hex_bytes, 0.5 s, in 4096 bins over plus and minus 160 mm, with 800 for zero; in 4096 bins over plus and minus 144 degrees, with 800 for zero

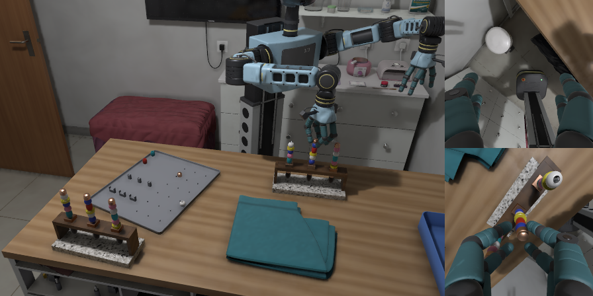R 320 615 1060, 0 100 0, -47 0 88, 19, tips 18 -17 131, 19 18 131, -19 16 131, -19 -16 131. L 726 518 1293, 0 100 0, -84 0 -55, 112, tips 19 66 131, 19 -66 131, -19 -66 131, -19 66 131. Base. Camera 1657, 0 52 86, 100 0 0

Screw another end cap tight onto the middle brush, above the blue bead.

8068017F67FE8007ECCE98008008008007B8806800800800800800800800800800800800800000800800800800800800800800800800800800800800800
